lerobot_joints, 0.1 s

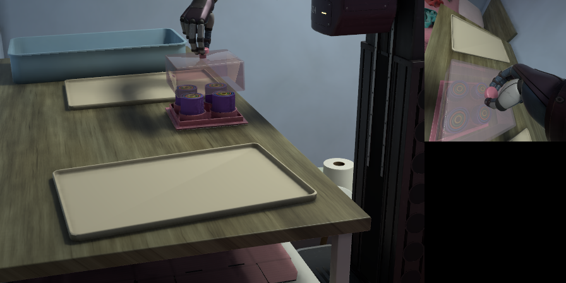R joints 87 38 -84 127 67 -66 42, 416 14 170, 0 0 -100, 62 79 0, 22, tips 13 20 104, 20 55 105, 6 55 105, -8 36 47, -18 35 42. Torso joints 628. Base. Camera 749 1438 475, -23 -91 -34, -97 25 -2
{"j1.pos": 87.1, "j2.pos": 37.6, "j3.pos": -84.5, "j4.pos": 126.8, "j5.pos": 66.7, "j6.pos": -65.6, "j7.pos": 41.6, "grip.pos": 27, "thumb_x.pos": 13.1, "thumb_y.pos": 20.2, "thumb_z.pos": 104.4, "index_x.pos": 19.7, "index_y.pos": 54.7, "index_z.pos": 105.0, "middle_x.pos": 5.7, "middle_y.pos": 55.2, "middle_z.pos": 105.3, "ring_x.pos": -8.2, "ring_y.pos": 35.5, "ring_z.pos": 47.2, "little_x.pos": -18.3, "little_y.pos": 34.8, "little_z.pos": 42.4, "t1.pos": 628.2, "forward.pos": 0.0, "left.pos": 0.0, "turn_left.pos": 0.0}

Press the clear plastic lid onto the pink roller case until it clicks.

{"j1.pos": 87.0, "j2.pos": 37.6, "j3.pos": -84.5, "j4.pos": 126.8, "j5.pos": 66.6, "j6.pos": -65.6, "j7.pos": 41.5, "grip.pos": 9, "thumb_x.pos": 14.1, "thumb_y.pos": 35.5, "thumb_z.pos": 100.4, "index_x.pos": 18.7, "index_y.pos": 48.5, "index_z.pos": 103.4, "middle_x.pos": 5.3, "middle_y.pos": 47.9, "middle_z.pos": 102.8, "ring_x.pos": -8.3, "ring_y.pos": 35.3, "ring_z.pos": 47.4, "little_x.pos": -17.9, "little_y.pos": 34.4, "little_z.pos": 42.7, "t1.pos": 628.2, "forward.pos": 0.0, "left.pos": 0.0, "turn_left.pos": 0.0}
